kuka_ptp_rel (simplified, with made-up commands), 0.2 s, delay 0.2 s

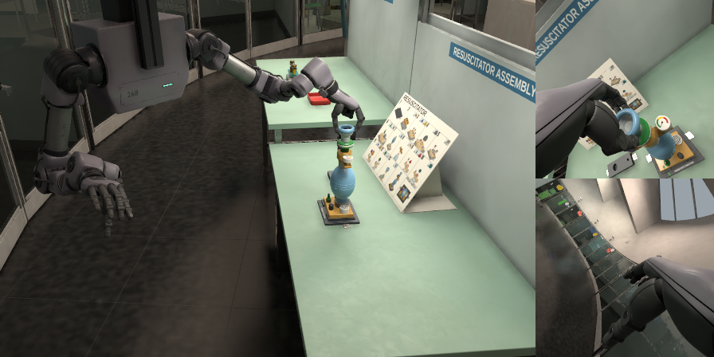R joints -20 14 134 -23 -35 16, 451 -342 342, 69 -31 -65, 71 12 69, 96, tips 15 -12 123, 26 105 124, 5 106 125, -16 106 122, -40 102 103. L joints 2 54 123 22 -99 68, 442 510 331, 0 1 -100, -65 -76 -1, 45, tips 15 -15 124, 23 -74 125, 5 -76 124, -12 -43 56, -28 -40 51. Torso joints 515. Base. Camera 1363 -716 916, -65 61 -45, 69 72 -2

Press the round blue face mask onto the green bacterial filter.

R: PTP_REL {A1 0.30, A2 -0.63, A3 -0.02, A4 0.35, A5 -0.02, A6 -0.87}
L: PTP_REL {A1 0.88, A2 1.42, A3 0.21, A4 1.57, A5 -0.55, A6 0.44}
L: GRIP(30.7)
